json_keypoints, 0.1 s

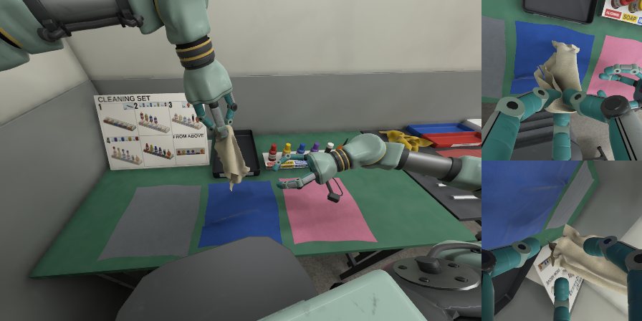R 367 -234 135, 21 89 -41, 10 40 91, 53, tips 0 -34 147, 30 17 146, -30 17 147. L 435 -85 294, 3 -21 -98, 45 -87 20, 1, tips 0 9 146, 6 -5 145, -8 -5 144. Base. Head -17 43. Camera 104 -27 506, 70 -21 -68, -30 -96 0
{"right": {"points": [341.3, -340.6, 184.5, 363.5, -248.6, 102.3, 370.5, -219.7, 168.5], "thumb": [0.0, -34.2, 146.7], "index": [29.7, 17.2, 146.4], "middle": [-29.8, 17.0, 146.9]}, "left": {"points": [431.1, -59.4, 410.7, 439.3, -94.4, 295.7, 429.8, -75.9, 291.4], "thumb": [0.0, 8.7, 145.5], "index": [6.5, -4.8, 145.1], "middle": [-7.6, -4.8, 144.4]}, "base": [0.0, 0.0, 0.000], "head": [-0.300, 0.750]}

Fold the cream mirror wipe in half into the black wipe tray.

{"right": {"points": [341.3, -340.6, 184.5, 363.5, -248.6, 102.2, 370.5, -219.7, 168.6], "thumb": [0.0, -33.7, 146.7], "index": [29.8, 17.2, 146.4], "middle": [-29.9, 17.0, 146.9]}, "left": {"points": [433.0, -59.3, 411.6, 439.7, -93.5, 296.3, 433.2, -75.1, 292.2], "thumb": [0.0, -1.2, 140.4], "index": [-5.9, 3.1, 136.7], "middle": [3.3, 1.4, 138.1]}, "base": [0.0, -0.1, 0.000], "head": [-0.302, 0.750]}
